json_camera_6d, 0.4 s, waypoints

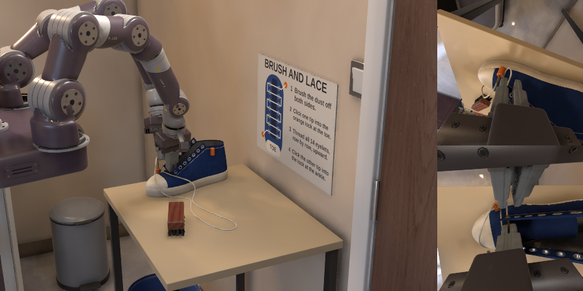R -143 61 1872, -11 81 57, 83 -24 50, 2. L -169 32 1921, 10 99 -7, 86 -5 51, 12. Base. Camera 782, -1 -94 -35
{"right": {"position": [-0.143, 0.061, 1.872], "rotation": [-0.546, -0.528, 0.650, 0.831, -0.244, 0.500], "gripper": 0.002}, "left": {"position": [-0.169, 0.032, 1.921], "rotation": [-0.505, 0.106, 0.857, 0.858, -0.049, 0.511], "gripper": 0.012}, "base": [0.000, 0.000, 0.000]}

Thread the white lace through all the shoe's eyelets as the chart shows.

{"right": {"position": [-0.140, 0.055, 1.865], "rotation": [-0.562, -0.351, 0.749, 0.827, -0.237, 0.509], "gripper": 0.000}, "left": {"position": [-0.167, 0.022, 1.911], "rotation": [-0.423, 0.362, 0.831, 0.872, -0.088, 0.482], "gripper": 0.012}, "base": [0.000, 0.000, 0.000]}
